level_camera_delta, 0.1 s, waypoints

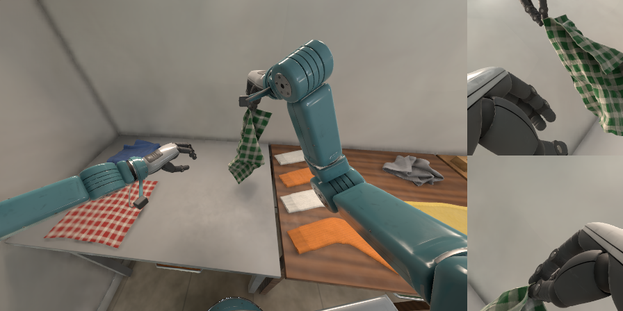R 54 205 438, -9 91 42, -19 -42 89, 0, tips 15 43 125, 22 52 126, 4 46 125. L -148 367 363, 44 76 48, -51 65 -56, 26, tips 15 -27 125, 21 -67 125, 4 -67 125. Base. Head -9 43. Camera 1411, 0 68 73, 100 0 0

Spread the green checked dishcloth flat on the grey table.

R500499500500500500501t506539477i496474485m502489492 L524520484500506499499t500500500i500500500m500500500 B500500500 E504501
